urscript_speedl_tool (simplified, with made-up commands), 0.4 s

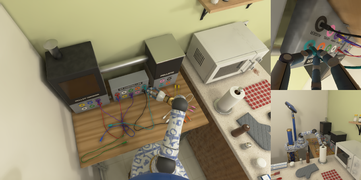R 87 1215 681, -86 8 51, -51 -3 -86, 10, tips 0 -18 147, 9 6 153, -8 6 152. Base. Camera 1335, -1 87 49, 100 1 0

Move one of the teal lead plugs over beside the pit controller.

speedl(in_tool([-0.001, 0.000, 0.010, 0.00, 0.00, 0.00]), a=5)
rq_move(255)
set_thumb([0.000, 0.000, 0.000])
set_index([0.000, 0.000, 0.000])
set_middle([0.000, 0.000, 0.000])
set_base([0.000, 0.000, 0.000])
